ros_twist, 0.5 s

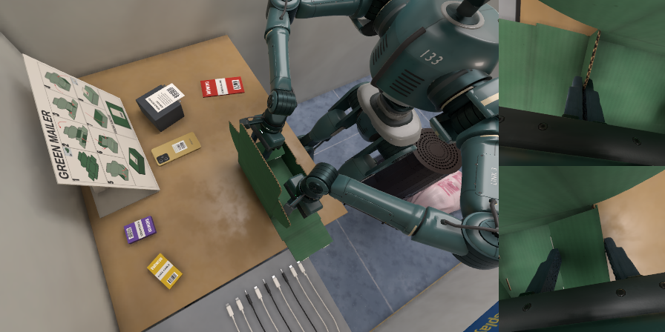R 519 33 75, 29 13 -95, 17 -98 -9, 60. L 477 231 49, 16 2 -99, 14 -99 0, 2. Base. Camera 709 345 766, -20 -36 -91, -94 33 7

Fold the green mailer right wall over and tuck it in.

right_twist: {linear: {x: -0.001, y: -0.011, z: -0.042}, angular: {x: -0.03, y: -0.38, z: -0.04}}
right_gripper: {position: 0.034}
left_twist: {linear: {x: 0.000, y: 0.000, z: 0.000}, angular: {x: 0.00, y: 0.00, z: 0.00}}
left_gripper: {position: 0.000}
cmd_vel: {linear: {x: 0.000, y: 0.000}, angular: {z: 0.000}}
